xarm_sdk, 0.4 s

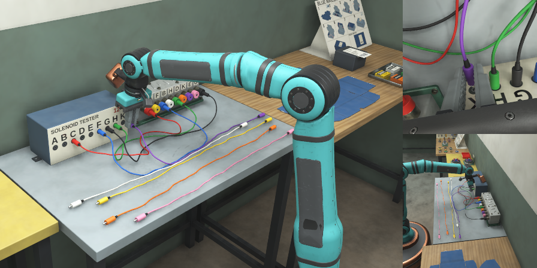R 761 -47 73, 16 -3 -99, 21 98 0, 12. Camera -126 1131 865, 41 -77 -49, -86 -50 6
arm.set_servo_cartesian([760.7, -46.6, 72.6, 179.9, 9.7, 167.8])
arm.set_gripper_position(96)

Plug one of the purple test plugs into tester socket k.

arm.set_servo_cartesian([765.8, -48.9, 64.7, 179.9, 10.1, 165.8])
arm.set_gripper_position(0)
